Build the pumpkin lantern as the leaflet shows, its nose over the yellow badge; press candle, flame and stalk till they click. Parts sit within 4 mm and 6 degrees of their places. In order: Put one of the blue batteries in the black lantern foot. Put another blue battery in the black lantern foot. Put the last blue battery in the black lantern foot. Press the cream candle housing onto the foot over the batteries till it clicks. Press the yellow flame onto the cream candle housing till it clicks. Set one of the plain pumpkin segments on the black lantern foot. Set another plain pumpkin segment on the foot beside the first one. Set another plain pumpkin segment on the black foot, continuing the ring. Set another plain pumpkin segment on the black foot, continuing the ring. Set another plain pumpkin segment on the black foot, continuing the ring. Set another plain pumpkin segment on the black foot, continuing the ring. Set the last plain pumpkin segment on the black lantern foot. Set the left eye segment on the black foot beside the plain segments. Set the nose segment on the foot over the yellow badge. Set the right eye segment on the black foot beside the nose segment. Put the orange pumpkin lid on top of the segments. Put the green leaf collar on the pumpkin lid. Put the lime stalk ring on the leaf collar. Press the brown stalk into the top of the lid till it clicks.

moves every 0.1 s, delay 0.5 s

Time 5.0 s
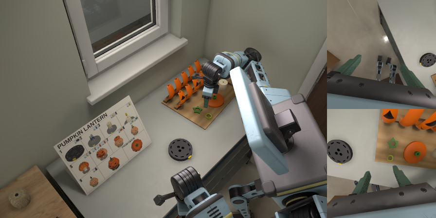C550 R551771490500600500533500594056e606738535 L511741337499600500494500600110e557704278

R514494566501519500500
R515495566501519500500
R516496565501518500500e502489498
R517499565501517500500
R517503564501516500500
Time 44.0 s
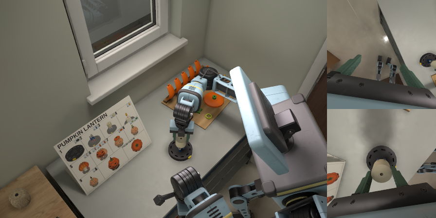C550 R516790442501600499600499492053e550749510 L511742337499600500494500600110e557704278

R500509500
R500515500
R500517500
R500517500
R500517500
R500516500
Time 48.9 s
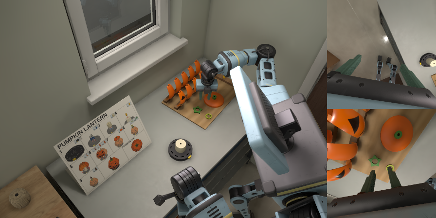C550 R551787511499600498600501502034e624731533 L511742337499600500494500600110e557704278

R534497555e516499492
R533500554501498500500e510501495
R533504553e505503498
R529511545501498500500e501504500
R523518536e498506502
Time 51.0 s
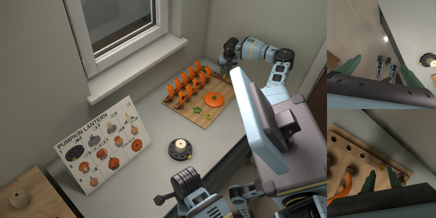C550 R588801574498600499599502511034e647732525 L511742337499600500494500600110e557704278

R500500500
R500499500
R500493500
R499487499
R494480493500499500500
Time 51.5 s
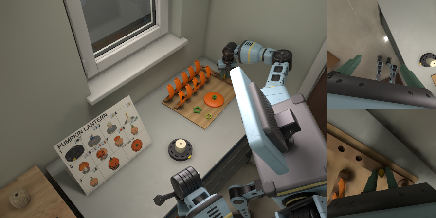C550 R588808574498600499599503511017e646734526 L511741337499600500494500600110e557704278

R487476486500497500500
R477477473500494499500e499495500
R467480462500492499500e495497502
R461483456499491500500e491497504
R461487453499491500500e487498506
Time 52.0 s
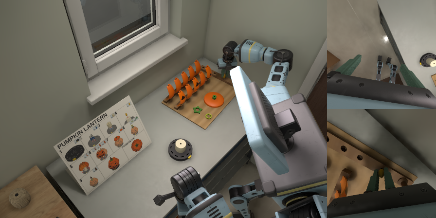C550 R588805574498600499599503511015e646733526 L511742337499600500494500600110e557704278

R462490450499490500500e485500507
R462492449500489500500e479503509
R464493448500488500500
R466493447499488501500
R469494445499488500500
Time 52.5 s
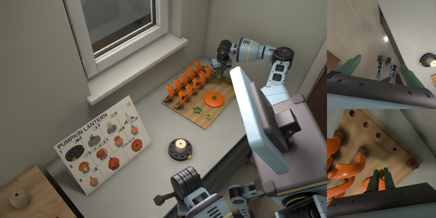C550 R574794558499600499597502522015e645730526 L511742337499600500494500600110e557704278

R471495444499488500500
R474495443499488500500e461511508
R476495442500488500500
R476495442500488500500
R477496441499488500500
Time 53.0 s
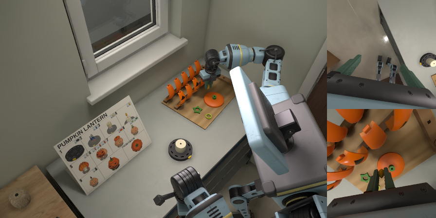C550 R555789530499600499591501542015e633731531 L511742337499600500494500600110e557704278

R476495442499488500500
R475495442500489500500
R474495442500489500500
R473496443499490500500e436508478
R473498443499491500500
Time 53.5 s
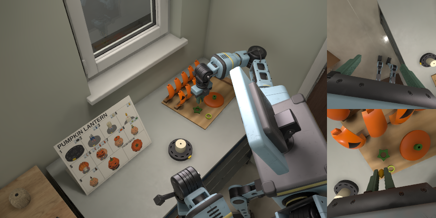C550 R542786499500600499579501562015e610736535 L511741337499600500494500600110e557704278

R474501446500492501500
R476507451500494501500
R479511459500496500500
R486517472
R492520483
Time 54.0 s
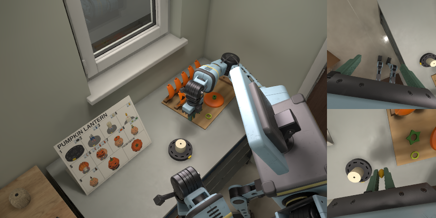C550 R528783467501600499564501577015e575742528 L511741337499600500494500600110e557704278

R496517493e496504496
R499512498
R500506501
hold
hold
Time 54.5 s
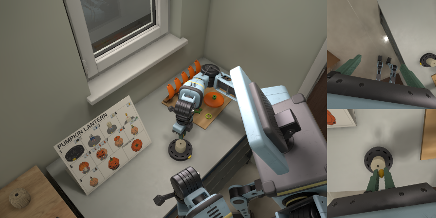C550 R517788444501600499556500583015e551747511 L511742337499600500494500600110e557704278

hold
R500504500
R500508500
R500509500
R500507500
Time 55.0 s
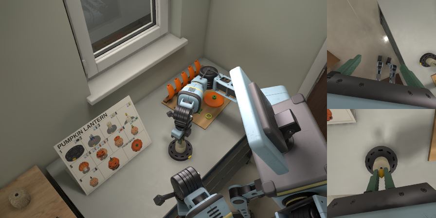C550 R516793442501600499557501582015e551748510 L511741337499600500494500600110e557704278

R500504500
hold
hold
R500505500
R500510500
R500513500
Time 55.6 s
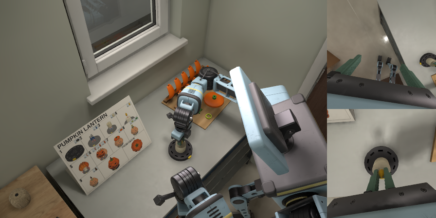C550 R516796442501600499557501582015e551750510 L511742337499600500494500600110e557704278

R500516500
hold
hold
R500511500
R500507500
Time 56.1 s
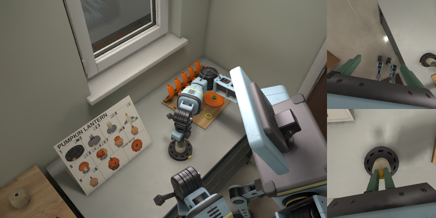C550 R516797442500600499557501582015e551750510 L511741337499600500494500600110e557704278

hold
R500506500
hold
hold
R500504500
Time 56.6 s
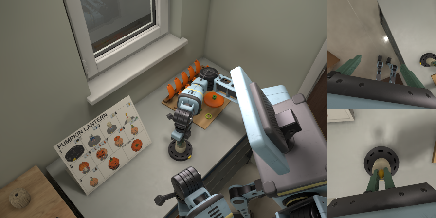C550 R516798442500600499557501582015e551751510 L511742337499600500494500600110e557704278

R500501500
R500500500
R500499500
hold
hold
R500499500500500500514
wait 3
R500495500
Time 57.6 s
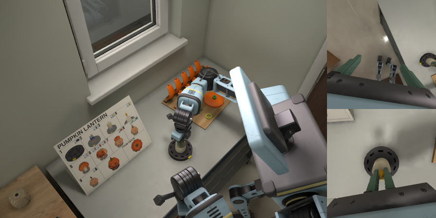C550 R516798442501600499557501582015e551751510 L511741337499600500494500600110e557704278

R500488500
R500480500
R500474500500501500500
R501472507500505500500
R502472520500511500500
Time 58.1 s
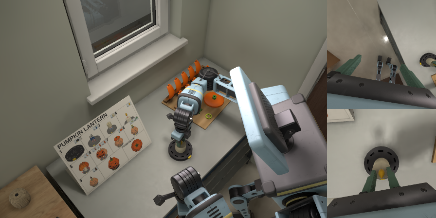C550 R516797442501600499557501582029e551750511 L511741337499600500494500600110e557704278

R504474537501519500493
R506478552501526500500e536486530
R507483560500531501500
R508487562500534501500
R508489563501536501500
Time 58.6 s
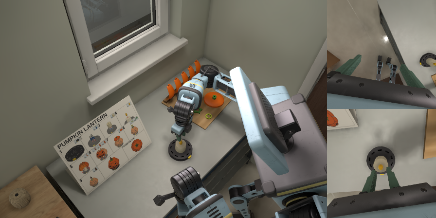C550 R516786443500600499559501581029e551746511 L511742337499600500494500600110e557704278

R507488563501536501500
R508488562500536501500
R509488562500537501500
R509489562500536501500
R509491561500533501500
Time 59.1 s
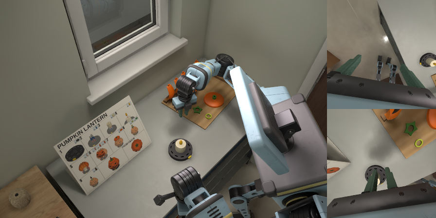C550 R519775473499600499593502537022e570740525 L511741337499600500494500600110e557704278

R508495558501528501500
R507501551501523501500
R506509538500517501500
R504516524500512501500
R502518513501507500500
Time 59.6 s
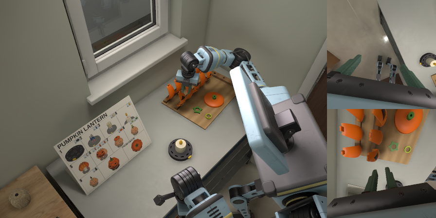C550 R523768507497600500595503470022e592737533 L511742337499600500494500600110e557704278

R500515505
R500510500
hold
hold
hold
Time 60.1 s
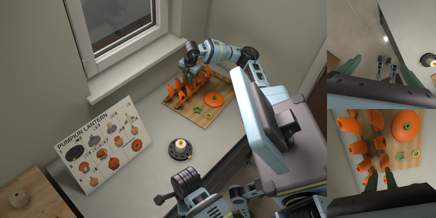C550 R526772528496600501579504439022e603736534 L511741337499600500494500600110e557704278

R500505500500500501500
R500510500
R500511500
R500509500500500500478
R500506500
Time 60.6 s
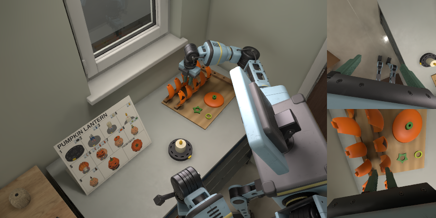C550 R526776529496600501578504438022e604736535 L511741337499600500494500600110e557704278

hold
hold
R500499500
R500494500
R501487499
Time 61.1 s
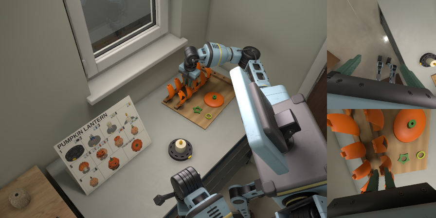C550 R526780528495600501578505438009e605736535 L511742337499600500494500600110e557704278

R502482498500502500500
R504481494500504500500e498502501
R511483484500509500500e504503501
R517487471499514500500
R517494458499520500500
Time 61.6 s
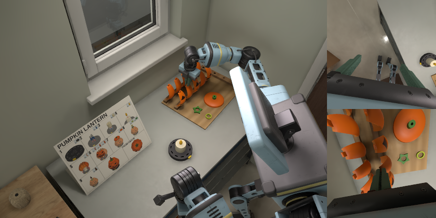C550 R526779529495600501578505438004e605736535 L511742337499600500494500600110e557704278

R511499449498524500500
R497503445498528500500
R483504445498531500500
R472503447498534499500
R467501449498535500500
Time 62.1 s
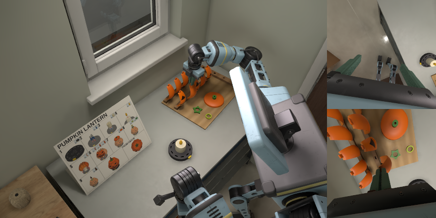C550 R532770519495600502566504425004e607736535 L511741337499600500494500600110e557704278

R465500450499536500500e442502483
R466499450499537500500
R467496450499536500500
R469496449499536500500
R470493447499535500500e453493467
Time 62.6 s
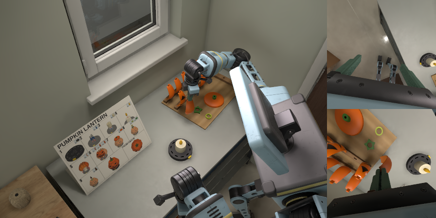C550 R526771491498600501517501401004e592738533 L511742337499600500494500600110e557704278

R473493446499533500500e458485465
R476493448499530501500e464486465
R480495451499526500500e469487465
R486500459499520500500e477487471
R492504467500515500500e483492476
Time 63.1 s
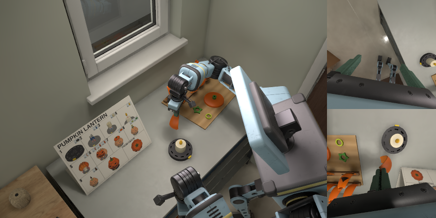C550 R508770463499600500452500412004e561739520 L511742337499600500494500600110e557704278

R500510479500511500500e491500487
R505514489499508500500
R507515498499505500500
R506511502
R503505502
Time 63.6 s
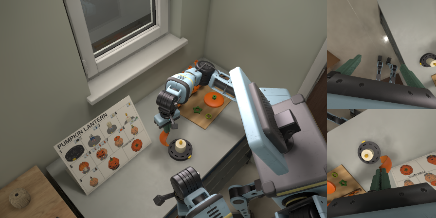C550 R498768438500600499417500444004e542731501 L511742337499600500494500600110e557705278

hold
hold
R505502502
R510504504
R511507505
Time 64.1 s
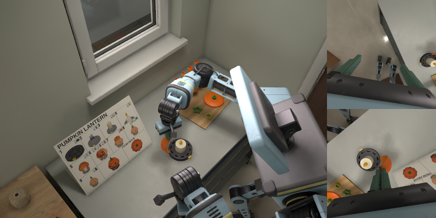C550 R500774434500600498411500454004e540733499 L511742337499600500494500600110e557704278

R509509504
R505510502
R502509501
R500505500
hold
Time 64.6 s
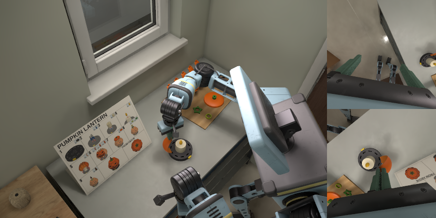C550 R503775435500600498411499453004e542734500 L511742337499600500494500600110e557704278

hold
R500505500
R500509500500500500518
R500507500
hold
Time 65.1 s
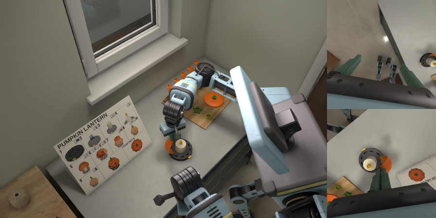C550 R505779436500600498411500453004e543736503 L511742337499600500494500600110e557704278

hold
R500499500
R500493500
R500485501
R500479505500497500500
R501477512500492501500
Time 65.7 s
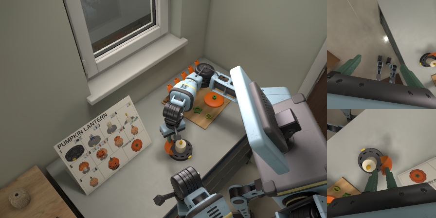C550 R505782436501600498411500453022e543737503 L511742337499600500494500600110e557704278

R501478529500485501500
R502481545500479500500
R503485557501474500500
R503490561501470500500
R503493562501467500500
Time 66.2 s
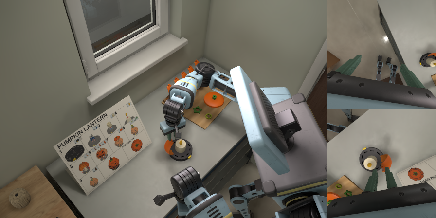C550 R505776436500600498412500452022e543735503 L511742337499600500494500600110e557704278

R504496562501465501500
R504497561501464501500
R505498561502463500500
R505498561502463500500
R505498561502463500500
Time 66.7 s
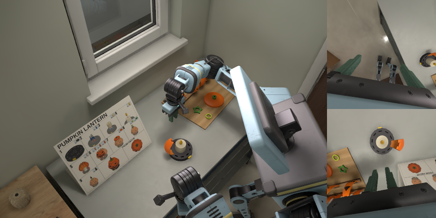C550 R506767461499600499439498421022e556733516 L511742337499600500494500600110e557704278

R505497561502464500500
R504497562502464500500
R504499562501466500500
R504502559501469500500
R503508553502474501500
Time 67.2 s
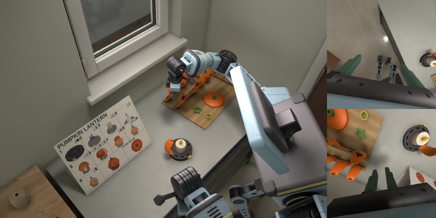C550 R508765494497600500501500400022e574735527 L511742337499600500494500600110e557704278

R503513543502479500500
R502519529501485500500
R500523516501490500500
R500519506501495500500
R500513501
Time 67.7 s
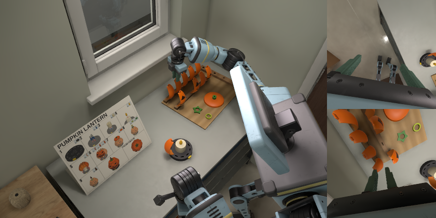C550 R510765527496600500560502420022e584736531 L511742337499600500494500600110e557704278

R500506500
hold
hold
hold
R500505499
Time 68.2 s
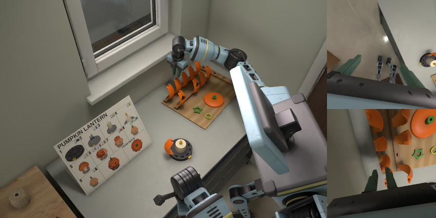C550 R510774541495600501578504438022e587738532 L511742337499600500494500600110e557704278

R500510500
R500512500500500501500
R500509500500500501478
R499505500
hold
hold
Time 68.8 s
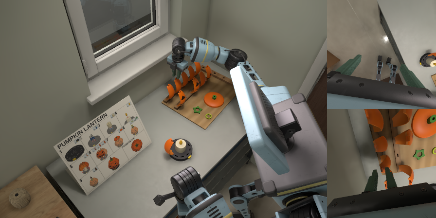C550 R510777541495600501578505438022e588738532 L511742337499600500494500600110e557704278

R500499500
R501494500
R501487499
R503480498
R506477495
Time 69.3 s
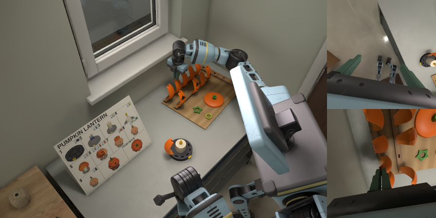C550 R510780541494600501578505438004e589738532 L511742337499600500494500600110e557704278

R517477488
R528479480
R533485475
R533491473500501499500
R530496472499506499500
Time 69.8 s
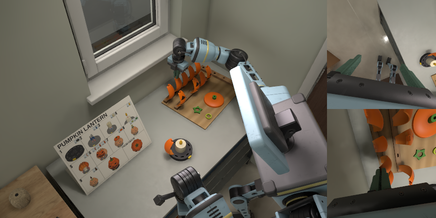C550 R511775541494600501578505438004e589738532 L511742337499600500494500600110e557704278

R526499470499513500500
R522502463498521500500
R516505457498528500500
R503507453498535500500
R490508451497538500500
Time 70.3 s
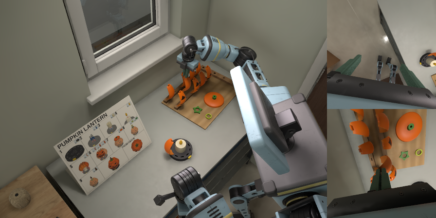C550 R525766531494600502578506437004e601736534 L511741337499600500494500600110e557704278

R480507454497540500500
R475505458498541500500
R473502459498542500500e453503491
R471500460498544500500e452500488
R470498460499545500500
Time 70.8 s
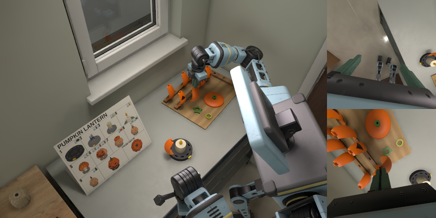C550 R535767510495600502544504410004e606735535 L511741337499600500494500600110e557704278

R469497459499546500500
R469496458499546501500
R469496457499546500500
R469496456499544500500e457496470
R470497455499541500500e461490468
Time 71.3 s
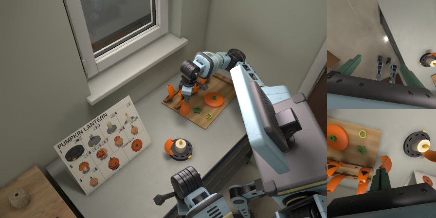C550 R522769487498600500469499405004e582737530 L511741337499600500494500600110e557704278

R474500457499536500500e468487470
R480504462499530500500e475491474
R489510470500523500500
R499514479500516500500
R504514488499510501500
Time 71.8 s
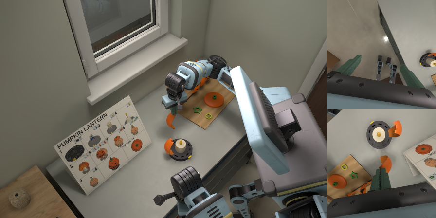C550 R505767464499600499408499460004e557737516 L511742337499600500494500600110e557704278

R506512496499505500500
R505507499
R503503500500500500500
hold
hold
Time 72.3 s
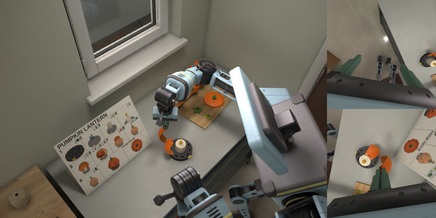C550 R497771445500600499400500510004e544734504 L511742337499600500494500600110e557704278

R500500500
R505502499
R510505498
R512507498
R510509499
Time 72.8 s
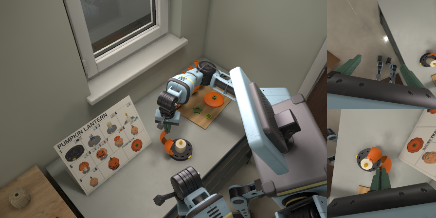C550 R499774444500600498401500514004e545735505 L511742337499600500494500600110e557704278

R505509500
R502508500
R500505500
hold
hold
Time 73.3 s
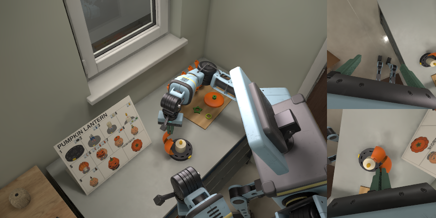C550 R503776443500600498401500514004e546736506 L511742337499600500494500600110e557704278

hold
R500505500
R500509500500500500518
R500507500
hold
hold
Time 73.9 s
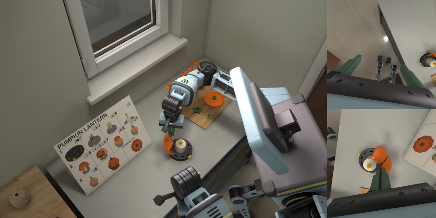C550 R503779443500600498401500514004e547738507 L511742337499600500494500600110e557704278

R500499500
R500493500
R500485501
R501480506
R502478515500501500500
R505481531501503500500
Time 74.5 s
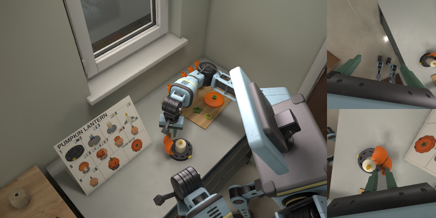C550 R503782443500600498401500514022e547739507 L511742337499600500494500600110e557704278

R507485547501505500500
R509490558500508500500e538496532
R510493564500509501500
R511496565501509501500
R511499565501510500500
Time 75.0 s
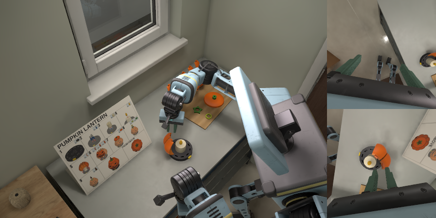C550 R504774446500600498401500515022e548736508 L511742337499600500494500600110e557704278

R511498565501511501500
R512498565501511501500
R512498565501511501500
R512497564501511501500
R512496564501511501500
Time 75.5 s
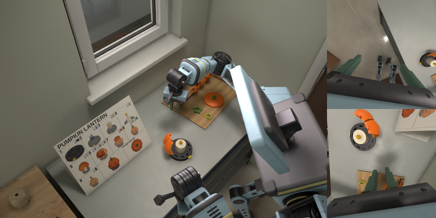C550 R508769477498600499404498528022e567735524 L511742337499600500494500600110e557704278

R512495564500510501500
R511497564500509501500
R510500562501508500500
R508504554501506500500
R507509544501504500500
